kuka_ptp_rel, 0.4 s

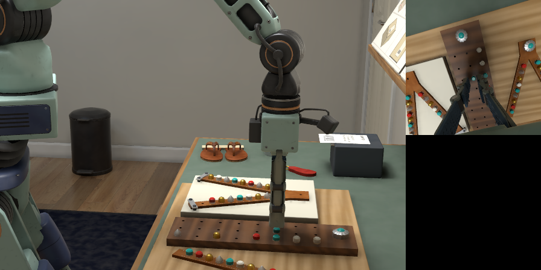R joints 46 50 12 89 -13 42 -10, 466 -342 65, 0 0 -100, -32 -95 0, 20. Torso joints 403. Base. Camera 119 -1340 498, 20 94 -27, 98 -21 0

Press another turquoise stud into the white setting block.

PTP_REL {A1 -0.12, A2 0.24, A3 -0.15, A4 -0.29, A5 -0.03, A6 0.01, A7 0.29}
GRIP(19.5)
